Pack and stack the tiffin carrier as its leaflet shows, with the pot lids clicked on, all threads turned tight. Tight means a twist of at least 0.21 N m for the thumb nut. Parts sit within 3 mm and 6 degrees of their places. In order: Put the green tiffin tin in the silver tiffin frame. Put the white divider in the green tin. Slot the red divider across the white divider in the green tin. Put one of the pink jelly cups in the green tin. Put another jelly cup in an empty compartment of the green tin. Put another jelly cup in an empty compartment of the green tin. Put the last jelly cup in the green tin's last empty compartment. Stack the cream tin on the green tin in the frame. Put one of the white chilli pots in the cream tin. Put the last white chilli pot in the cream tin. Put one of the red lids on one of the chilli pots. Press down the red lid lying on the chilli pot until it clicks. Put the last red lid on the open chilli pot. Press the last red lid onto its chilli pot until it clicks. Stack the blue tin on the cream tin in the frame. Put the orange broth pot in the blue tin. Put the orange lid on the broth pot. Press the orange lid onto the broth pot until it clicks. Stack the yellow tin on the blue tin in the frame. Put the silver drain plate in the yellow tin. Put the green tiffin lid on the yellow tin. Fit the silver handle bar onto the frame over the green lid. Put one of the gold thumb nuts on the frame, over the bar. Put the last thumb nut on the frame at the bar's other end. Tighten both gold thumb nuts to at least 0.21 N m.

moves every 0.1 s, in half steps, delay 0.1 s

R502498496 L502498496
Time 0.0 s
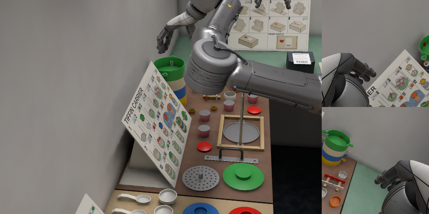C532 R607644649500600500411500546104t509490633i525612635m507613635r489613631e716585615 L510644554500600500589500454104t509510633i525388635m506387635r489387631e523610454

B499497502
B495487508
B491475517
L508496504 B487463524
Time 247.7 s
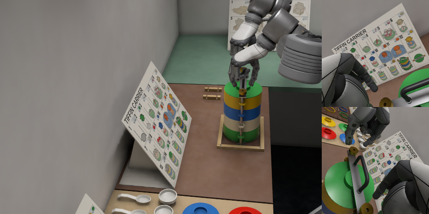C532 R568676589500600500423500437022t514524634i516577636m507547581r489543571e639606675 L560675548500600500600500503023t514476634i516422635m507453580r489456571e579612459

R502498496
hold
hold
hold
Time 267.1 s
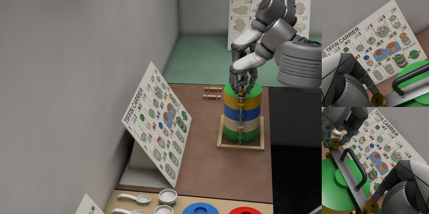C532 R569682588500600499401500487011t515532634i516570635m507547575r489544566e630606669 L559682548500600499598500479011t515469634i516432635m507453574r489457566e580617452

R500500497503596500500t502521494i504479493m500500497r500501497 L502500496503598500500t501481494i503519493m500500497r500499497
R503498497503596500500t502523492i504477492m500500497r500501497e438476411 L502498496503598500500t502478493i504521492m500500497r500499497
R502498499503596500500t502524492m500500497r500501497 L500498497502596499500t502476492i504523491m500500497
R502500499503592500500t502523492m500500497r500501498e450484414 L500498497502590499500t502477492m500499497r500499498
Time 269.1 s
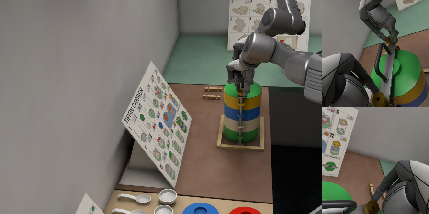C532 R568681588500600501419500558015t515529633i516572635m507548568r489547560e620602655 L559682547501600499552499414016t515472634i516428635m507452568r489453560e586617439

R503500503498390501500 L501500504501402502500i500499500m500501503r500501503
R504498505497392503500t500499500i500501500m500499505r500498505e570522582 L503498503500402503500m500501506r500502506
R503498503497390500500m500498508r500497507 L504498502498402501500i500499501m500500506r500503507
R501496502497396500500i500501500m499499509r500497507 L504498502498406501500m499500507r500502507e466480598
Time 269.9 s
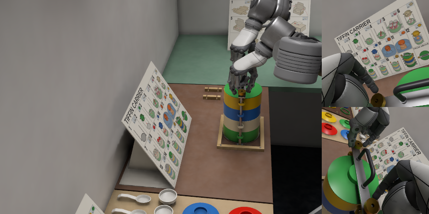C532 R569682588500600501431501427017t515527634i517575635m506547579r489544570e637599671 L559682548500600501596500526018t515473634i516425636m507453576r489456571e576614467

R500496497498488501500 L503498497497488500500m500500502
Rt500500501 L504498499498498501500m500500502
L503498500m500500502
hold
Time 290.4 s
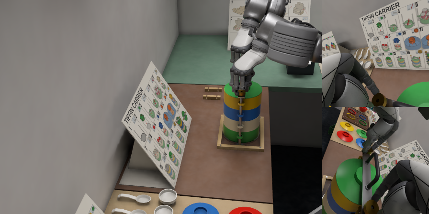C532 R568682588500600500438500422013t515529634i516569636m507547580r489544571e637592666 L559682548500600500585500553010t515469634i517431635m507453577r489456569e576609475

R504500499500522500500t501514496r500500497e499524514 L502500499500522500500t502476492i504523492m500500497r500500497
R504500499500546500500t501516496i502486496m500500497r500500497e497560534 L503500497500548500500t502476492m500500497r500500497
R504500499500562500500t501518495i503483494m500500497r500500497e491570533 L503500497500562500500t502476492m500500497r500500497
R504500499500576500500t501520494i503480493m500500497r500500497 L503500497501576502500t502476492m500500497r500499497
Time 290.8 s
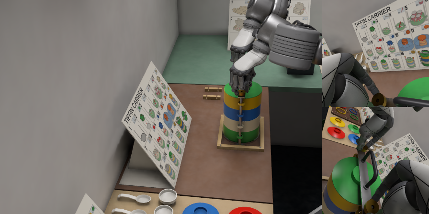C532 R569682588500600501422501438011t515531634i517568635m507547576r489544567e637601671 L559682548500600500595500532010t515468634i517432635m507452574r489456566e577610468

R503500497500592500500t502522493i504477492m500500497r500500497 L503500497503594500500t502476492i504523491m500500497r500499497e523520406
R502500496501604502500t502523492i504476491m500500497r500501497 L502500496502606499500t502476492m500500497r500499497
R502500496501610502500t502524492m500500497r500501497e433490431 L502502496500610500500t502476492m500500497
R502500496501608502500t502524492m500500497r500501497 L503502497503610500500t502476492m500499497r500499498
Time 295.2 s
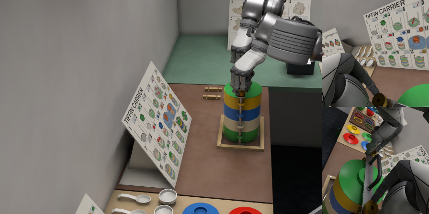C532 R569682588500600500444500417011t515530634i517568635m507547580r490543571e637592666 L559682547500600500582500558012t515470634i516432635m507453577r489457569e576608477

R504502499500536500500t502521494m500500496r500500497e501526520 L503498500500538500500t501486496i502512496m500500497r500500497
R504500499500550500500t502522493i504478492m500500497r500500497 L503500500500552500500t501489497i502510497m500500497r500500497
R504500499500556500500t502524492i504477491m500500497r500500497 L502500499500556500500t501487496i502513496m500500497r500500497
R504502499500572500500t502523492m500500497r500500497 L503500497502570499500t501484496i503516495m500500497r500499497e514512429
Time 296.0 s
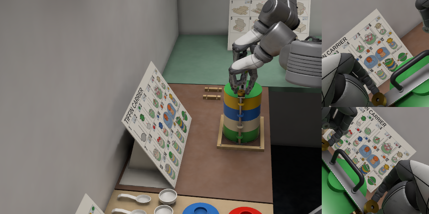C532 R569682588500600499400501509010t515531634i517567635m507547572r490544563e628601664 L559682548500600499590499456010t516468634i516431635m507452570r489455562e583613449

R503500497503610500500t501523492m500500497r499501498e432474398 L503500495502610499500t501477492r500498499
R503500497503600500500t501523492m500501497 L502500496503600497500t501477492e527470470
R503500497503588500500t501523492r499501499 L500500497504586499500t501478493
R502500499503578500500t501523492m500501499r500502499 L499498498503576500500t501478493
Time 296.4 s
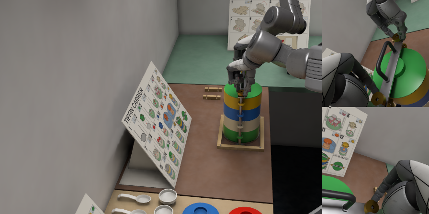C532 R569682588499600499433500574010t515532633i517568635m507548568r489545561e617596646 L559682548499600499536499407010t516467633i517431635m507451568r489454561e588608441

R503500497503558497500t501523492 L500498500502556499500t501478493i504525491
R503500497503530497500t501523492 L501498502502528499500t501478493
Rt501523492 Lt501478492
Rt501523493i504476491 Lt501477492
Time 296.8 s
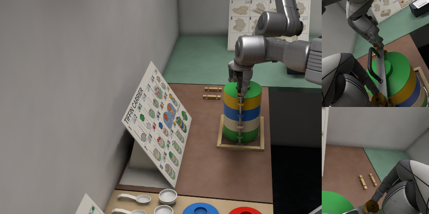C532 R569682588500600500455500589010t516532633i516568635m507548568r489547560e613596639 L559682548499600500511500401010t516468634i516431635m507452568r489453561e588606442

Rt501523493 Lt501478492
R502500499t500512497i502488496 Lt500488497i502513496
R500498500t500500499i500499500 L500496500t500500501i500500501
Rt500499500i500501500 Lt500501500i500499500
L501498502
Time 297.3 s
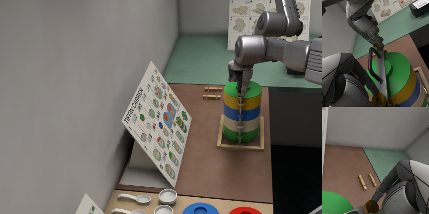C532 R569682588500600501455499589013t515530634i516569635m507548568r489547560e613596639 L559682548500600500511500401013t515469634i516429636m507452568r489453561e588606442

R503498500500480500500t500500499i500501500 L501500502500484500500t500501499i500500499
R503498500500448500500t500500499e520502540 L503500500500454500500i500499500e502508490
R504498502498424501500t500498500i500503500 L506498501500432500500t500503500i500497500e497534484
R504498502498406501500t499498500 L507498502500418500500
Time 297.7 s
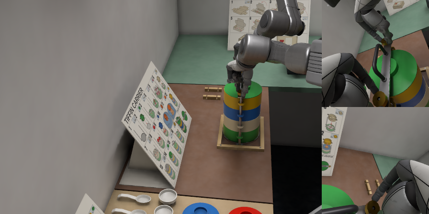C532 R568682588500600501428500570015t515529633i516571635m507548568r489547560e617596646 L559682547500600500539500408015t515471634i516427636m507452568r489453561e588609441

R504498502500394500500e553530599 L504498502500408500500
R504500505499388498500m500499502r500499502e564528600 L503498503501404502500m500501505r500502505
R504500505497388500500t500500501i500501500m500499506r500499505 L503500503500402503500t500501500m500501506r500503507
R503498503496388501500t500500501m500499506r500499505e567520575 L504500502498402501500m500500506r500503507
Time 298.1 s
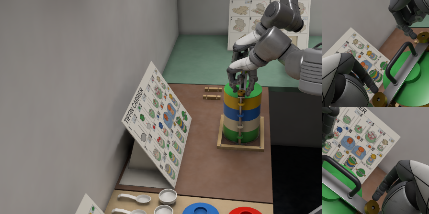C532 R569682588501600502400501497017t515527633i516573635m507547570r489546562e629601665 L559682547501600501589500454017t515472634i516426635m507453572r489456565e583613447

R503500503497390500500t500499501i500501500m500500507r500499506 L503498500498404501500m499500507r500501506
R501498502497408500500i500501500r500499505e534478516 L502498499498420501500
R500496500496430501500m500501504r500498505e517458489 L502498499497440503500m500501504e482484572
R500494497497440500500m500500502r500498504 L503500497497448500500m500500502r500500501e489474566
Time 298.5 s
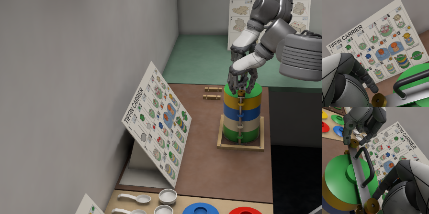C532 R569683588500600501424501435019t515526634i516575635m507547577r489545569e637597669 L559682548500600501599500512018t515473634i516425636m507453578r489457571e578610463

R500494497498448501500m500500502e494466474 L503498497497454500500m500500502
R500494497498468501500m499500502 L503498497497470500500
hold
Rm500500502
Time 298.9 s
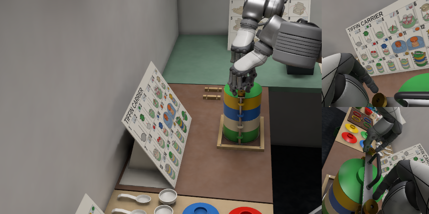C532 R568682588500600500443500418019t515526634i516575635m506547579r489543571e637592666 L559682548500600501594500534018t515473634i516425636m507453580r489457571e578607470

hold
hold
hold
R503502497t501504500i500497500 L502498499500498500500t500498501i500504500
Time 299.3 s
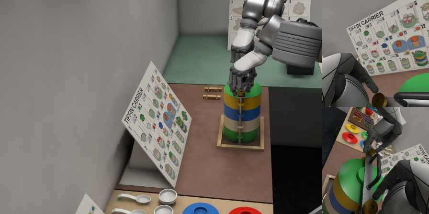C532 R569682588500600500443500418019t515526634i516575635m507547580r489543571e637592666 L559682548500600500594500534018t515473634i516425636m507453580r489457571e577607470

R505502496t501505500i500495500 L502496499500494500500t501497501i500505500
Rt501505500 L502498499t501496500i500505500
R503498497t500500499i500495500 L502500499i500506500
Rt500501500i500499500 Lt500498500i500501500
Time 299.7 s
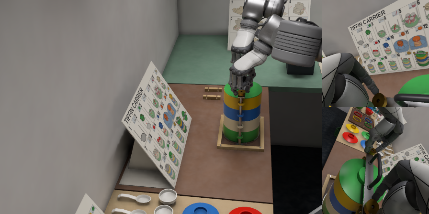C532 R569682588500600500443500418014t515529634i516571636m507547580r489543571e637592666 L559682548500600500593500536014t515471634i516430636m507453580r489457571e577607471

Rt501510498i501491498m500500499r500500499 Lt501489497i501510497m500500499r500500499
Rt502520495i503482494m500500496r500500497 Lt502479494i503519493m500500497r500500497
R502498499500504500500t503527491i504476491 L502500499500504500500t503472490i504525490
R503500497500524500500t503526491m500500496r500500497e499518511 L503500497500522500500t502473491m500500496r500500497
R505500496500544500500t502526491i503476491m500500497r500500497e500544528 L503500497500540500500t502473491m500500497r500500497
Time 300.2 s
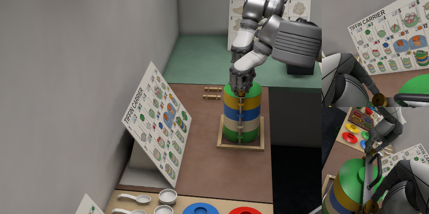C532 R569682588500600501440501420011t515531634i517569635m507547577r489543569e637594667 L559682548500600500594500533011t515470634i516432635m507453577r489457568e578607469

R505498496498554501500t503526491m500500497r500500497 L502500499500548500500t502474491m500500497r500500497
R503500497498562501500t502526491m500500497r500500497 L503500500501556502500t502474491m500500497r500500497
R503500497500582500500t502526491m500500497r500501497 L503500497503572500500t502475491m500500497r500499497e520516427
R503500495500604500500t502526491m500500497r500501497 L502500496502590499500t502475492m500500497r500499497
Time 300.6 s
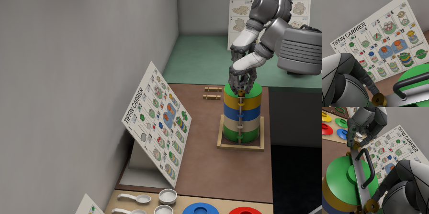C532 R569682588501600500412501452010t515532634i516569635m507547573r489543565e635602671 L559682548500600499600500495010t515468634i516432635m507453573r489457565e580610457

R503500495500612503500t502525491m500500497r500501497e437500443 L502500496502598499500t502475492m500500497r500499497
R503500495501612502500t502525491m500500497 L502500496502600499500t502475492m500500497r500499498
R502500496503612500500t502525491m500501497r500501498e429474401 L502500496503600500500t502475492m500500497e531496446
R502498496503610500500t502525491 L502500496502598499500t502476492m500499498r500498499
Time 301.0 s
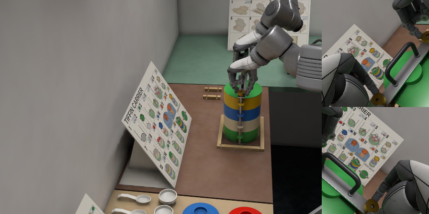C532 R569682588500600499405501531010t516532634i516569635m507547569r489544562e623600657 L559682548500600498572499430010t516468634i516431635m507453570r489455561e587611442

R500498497503600500500t502525491r500502499 L500500497502588499500t501476492i504525491e517458502
R502498499503590500500t502525491 L497500500502578499500t501477492m500499499
R502498499503570500500t502525491e470490434 L498498501502560499500t501477492e493498514
R502498499503536497500t502525491 L500498500502530499500t501477492i505526490
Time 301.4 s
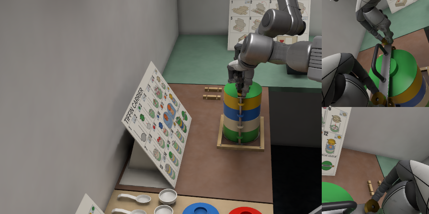C532 R569682588499600499448500585010t516532634i516569635m507548568r489546560e614597641 L559682548499600499517499401010t516467634i516431635m507452568r489453560e589605443

R502498499t502524491 L502500499502508499500t501477492
Rt501524491 Lt501477492
Rt501524492 Lt501477492
Rt501524492 L503500500t501477492
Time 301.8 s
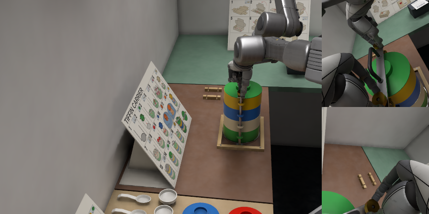C532 R569682588500600500456500590010t516532634i516569635m507548568r489547560e613596639 L559682548499600500509501400010t516467634i519431635m507451567r489453560e588606443

Rt500514496i502487496 L503498500t500487496i500514495
R501496502t500501500i500499500 L504498502t500499500i500501500
Rt500499500i500501500 Lt500501500i500499500
L504498502
R501498502498486501500t500500499i500501500 L501498502500486500500t500500499i501500500
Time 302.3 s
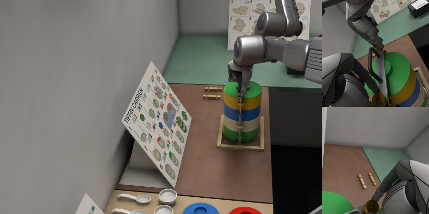C532 R569682588500600500456500590013t515530634i516570635m507548568r489547560e613596639 L559682548500600500510500400013t515469634i519429636m507451567r489453560e588606443

R501498502498456501500 L503498500500458500500t500501500i501499500
R504498502500432500500t499498500i500503500 L506500501498438501500t500503500i501496500e498518488
R507498502500418500500t499498500 L507498502500422500500
R504500502500408500500t500498500i500502500e544522583 L501498502501410502500
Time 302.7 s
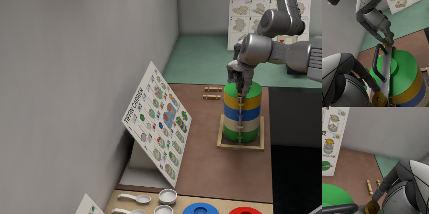C532 R568682588500600500433500574015t515529634i516572635m507548568r489547560e616597645 L559682547500600499535499406015t515471634i520427636m507451567r489453560e589606442

R503500503498402501500m500499504r500499503 L500498503501406502500i498500500m500501505r500502505
R504500505498400501500m500498507r500497507e560528588 L503500503501406502500t500501500i497500500m500501506r500501506
R504500505498402501500i500501500m500498508r500497507 L503498503500406503500i497500500m500500506r500501506
R503500503497402500500m500500504r500498507 L503498503498406501500m500500507r500501506
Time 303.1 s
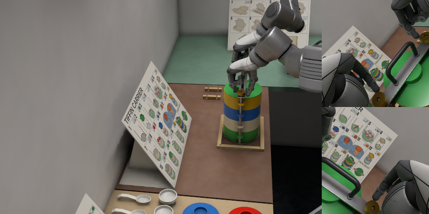C532 R569682588500600501401500513017t515527634i516574635m507547571r489545563e627601662 L559682547501600501586500449018t515473634i518426636m507452571r489455564e584611446

R501500502497400500500m499500502e550502545 L503498500497406500500m500500506e469484598
R501498502497402500500m499500502r500500503 L502498499497408500500i499500500m500501504r500501504
R500494500496434501500 L502498499497438503500m499500502
R499494498496474501500m500500502 L503498497496474501500m499500502
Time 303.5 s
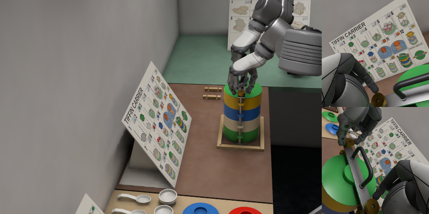C532 R569682588500600501421501439017t515527634i516575635m507546576r489543571e637600671 L559682548500600502598500521018t515473634i517425636m507453579r489456571e578608467

Rm500500503 L502498496497494500500
R502498496500500500500 L503498497m500500501
R503498497t500499501m500501502 Li500502499
R503498497500498500500t500503501i500496500m500501501 L502500499t501496500i500506499
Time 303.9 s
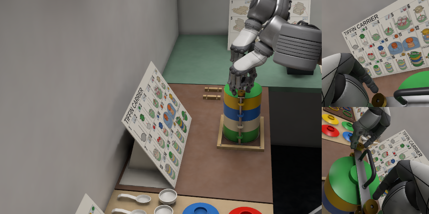C532 R569682588500600500425500434017t515527634i516575635m507546579r489543571e638600671 L559682548500600500596500527018t515473634i516425636m506453580r489456571e578608468

R502496496500494500500 L500502497i500506500
Rt501505500i500495500 Lt501496500i500504500
R503500497i500495500 Lt500499500i500501500
Rt500501499i500495500 L502498499t501489497i502510497m500500498r500500498
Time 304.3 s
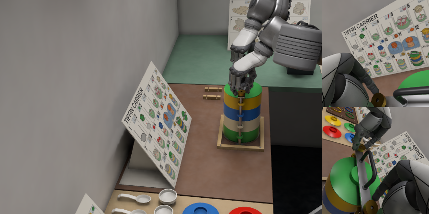C532 R569682588500600500426500432014t515529635i516571635m507547580r489543571e638599671 L559682548500600500596500527014t515471634i516429636m507453580r489456571e578608468

Rt500503499i500498499 Lt502479494i503519494m500500496r500500497
Rt501513497i501489497m500500498r500500499 Lt502475492i503523492r500500497
R503500497500502500500t502523493i503480493m500500496r500500497 L502498499500502500500t502476492i503522492m500500497r500500497
R503500497500534500500t503527491i504476491 L502498499500532500500t502474491i503523491m500500497r500500497e507502471
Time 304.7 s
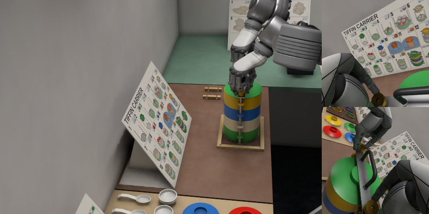C532 R569682588500600500426500432012t515530634i516570635m507547580r489543571e637599671 L559682548500600500596500527011t515470634i517431635m507453577r489456569e578608468

R504500499500572500500t502526491m500500497r500500497 L503498497500568500500t502474492m500500497r500500497
R503500497500594500500t502525492i504476491m500500497r500500497 L503498495500588500500t502475492i504522492m500500497r500500497
R502500496501600502500t502524492m500500497r500500497 L502500496503594500500t502476492m500500497r500499497e529520409
R502500496501602502500t502524492m500500497r500501497 L502500496503596500500t502476492m500500497r500499497
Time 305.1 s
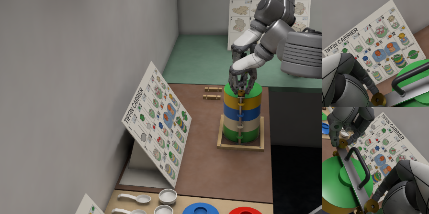C532 R569682588501600500405501470010t516532634i516569635m507547575r489543567e634604671 L559682548500600499599500486010t516468634i516431635m507453574r489456565e580610457

R502500496501602502500t502525492m500500497r500501497 L502500496503596500500t502476492m500500497r500499497
R502500496500600500500t502525492m500500497r500501497e435478411 L500500497502596499500t502477492i504523491m500500497
R502500496502600499500t502525492m500500497r500501497 L500500497502594499500t502477492m500499497r500499498
R502498499504594499500t502524492m500501497 L502500499502588499500t502477492
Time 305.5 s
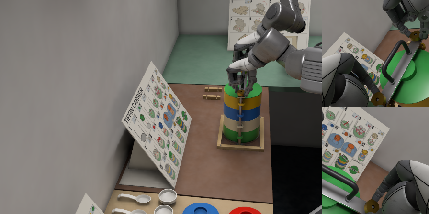C532 R569682588500600498414500551010t516532634i516569635m507547571r489545563e619600652 L559682548500600499559499420010t516468634i518431635m507453569r489455561e588610441

R502498499504586499500t502524492r500501498e458488418 L500500500502580499500t502477492r500499499
R502500499503568500500t502524492m500501498r500502499 L500498500503564500500t502477492
R502500499502538499500t502525492m500501499 L503498500503536500500t502477492
Rt501524492 L503498500t502477492
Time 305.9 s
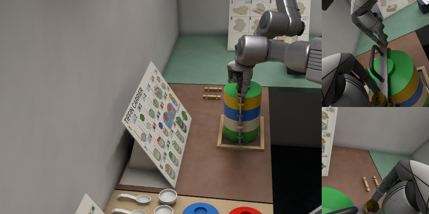C532 R569682588499600500454500589010t516532634i516569635m507548568r489546560e613598640 L559682548499600500511500401010t516467634i519431635m507452568r489454560e588607443

Rt501524492 Lt502477492i501524491
Rt501524492 Lt502477492
R502498499t501515495i503485495 Lt501486496i501515495
Rt500503499i500497499 L501496502t500497499i502503499
